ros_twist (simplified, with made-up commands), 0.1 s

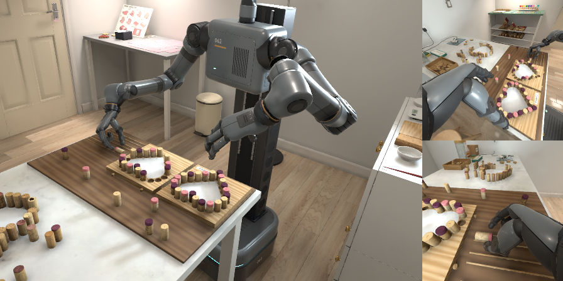R 519 -228 41, -9 57 -82, 99 -3 -12, 18, tips 17 22 124, 26 70 125, 6 44 75, -13 40 67. L 512 329 281, -36 -36 -86, -82 57 10, 96, tips 17 13 122, 29 -106 123, 6 -107 125, -18 -107 121. Base. Camera 1107 771 675, -67 -58 -47, -68 74 6

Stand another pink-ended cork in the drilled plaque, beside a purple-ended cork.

right_twist: {linear: {x: 0.003, y: 0.002, z: -0.036}, angular: {x: 0.00, y: 0.00, z: 0.00}}
right_gripper: {position: 0.011}
right_thumb: {thumb_x: 0.000, thumb_y: 0.010, thumb_z: 0.000}
right_index: {index_x: -0.005, index_y: -0.010, index_z: 0.000}
right_middle: {middle_x: 0.000, middle_y: 0.000, middle_z: 0.000}
right_ring: {ring_x: 0.000, ring_y: 0.000, ring_z: 0.000}
left_twist: {linear: {x: 0.000, y: 0.000, z: 0.000}, angular: {x: 0.00, y: 0.00, z: 0.00}}
left_gripper: {position: 0.096}
left_thumb: {thumb_x: 0.000, thumb_y: 0.000, thumb_z: 0.000}
left_index: {index_x: 0.000, index_y: 0.000, index_z: 0.000}
left_middle: {middle_x: 0.000, middle_y: 0.000, middle_z: 0.000}
left_ring: {ring_x: 0.000, ring_y: 0.000, ring_z: 0.000}
cmd_vel: {linear: {x: 0.000, y: 0.000}, angular: {z: 0.00}}
